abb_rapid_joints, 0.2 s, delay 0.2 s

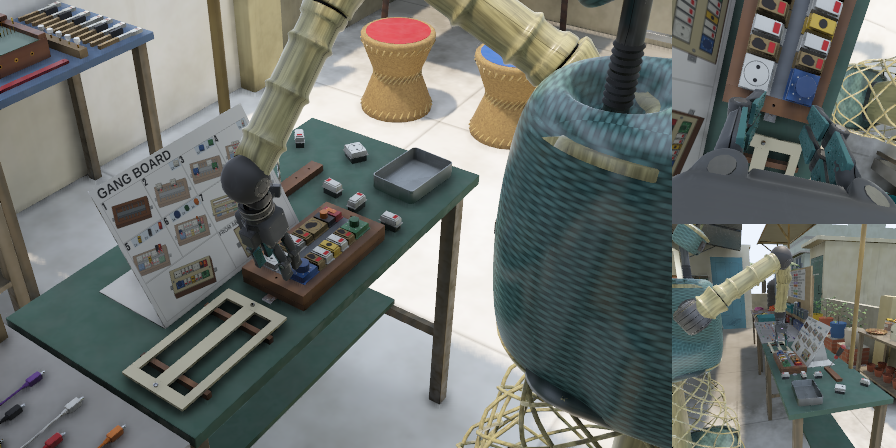R joints 125 -3 44 105 -57 -59 -4, 608 88 900, -4 -28 -96, -99 14 0, 57. Torso joints 641. Base. Camera -110 1146 1905, 39 -71 -59, -88 -47 -2
MoveAbsJ [124.5,-2.6,44.1,105.2,-56.6,-58.9,-4.0], vmax, fine, tool0;
g_MoveTo 56.5;
Set_torso [641.4];
Set_base [0.0,0.0,0.0];

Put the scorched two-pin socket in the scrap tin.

MoveAbsJ [127.1,1.1,38.8,108.3,-58.1,-63.6,-7.7], vmax, fine, tool0;
Set_base [0.1,0.0,0.0];
